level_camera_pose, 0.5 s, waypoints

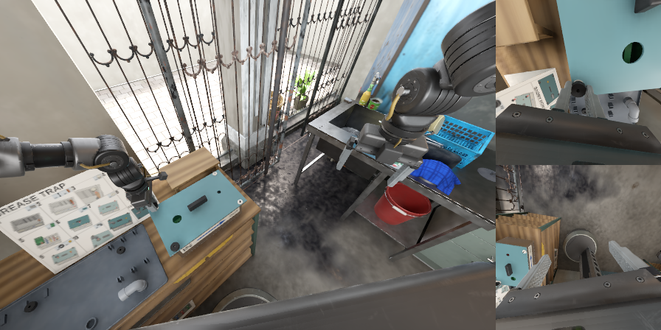R 300 338 278, 0 100 0, 89 0 -45, 110. L -372 609 333, 0 100 1, 32 1 -95, 25. Base. Camera 770, 0 74 67, 100 0 0
R575585320500600500589500455110 L407652333500600501532501405025 B500500500

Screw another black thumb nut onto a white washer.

L407653333501600501444501417001
